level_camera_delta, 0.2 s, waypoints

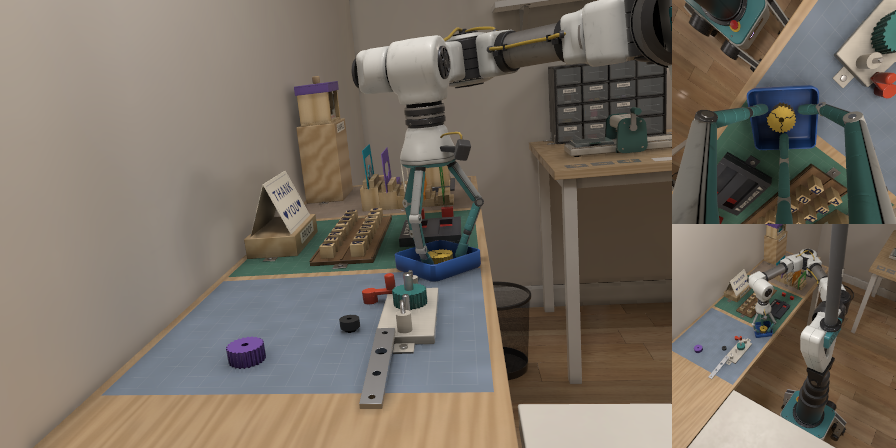R 125 288 911, 0 100 0, -100 0 3, 52, tips 0 -35 199, 27 16 200, -27 16 199. Camera 311, -3 23 97, 99 12 0

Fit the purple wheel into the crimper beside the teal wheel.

R500489500500500500501t500502500i501501500m499500500
